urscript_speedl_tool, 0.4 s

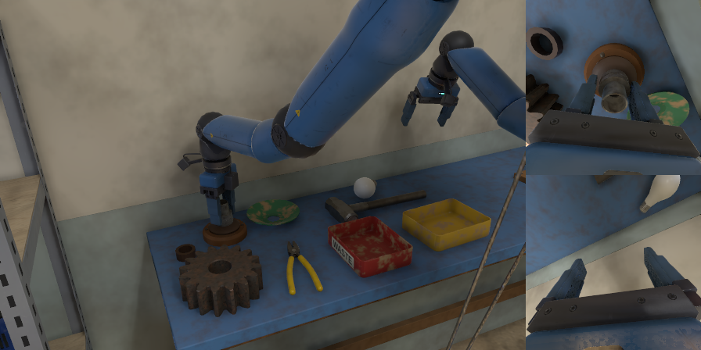R 411 385 1192, -15 91 39, -99 -11 -11, 94. L -134 534 999, 0 100 0, 46 0 89, 52. Base. Camera 595, -3 40 92, 100 7 0

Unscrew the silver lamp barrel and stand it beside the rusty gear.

speedl(in_tool([0.000, 0.000, 0.000, 0.00, 0.00, 0.00]), a=5) # right
rq_move(0) # right
speedl(in_tool([0.001, 0.001, 0.000, 0.00, 0.00, 0.54]), a=5) # left
rq_move(162) # left
set_base([0.000, 0.000, 0.000])
